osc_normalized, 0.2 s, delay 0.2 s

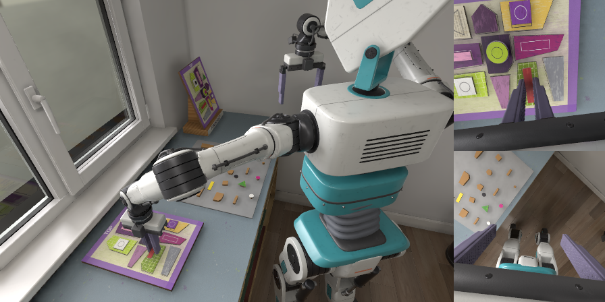R 370 40 1151, 0 0 -100, 0 -100 0, 128. L 76 647 811, 0 -1 -100, -44 -90 1, 14. Base. Camera -491 485 1590, 80 -14 -59, -21 -98 -4

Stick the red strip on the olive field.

[0.000, 0.000, 0.000, 0.000, 0.000, 0.000, -1.00, 0.000, 0.000, 0.000, 0.000, 0.000, 0.000, 0.84, 0.000, 0.000, 0.000]
